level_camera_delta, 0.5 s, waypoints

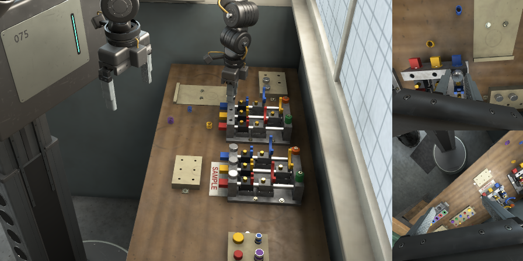R -143 559 824, 0 100 0, 53 0 85, 110. L 120 877 1266, 0 100 0, 37 0 93, 33. Base. Camera 964, 0 63 78, 100 0 0

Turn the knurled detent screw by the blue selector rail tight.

R500500500 L500500500501416500467 B500500500
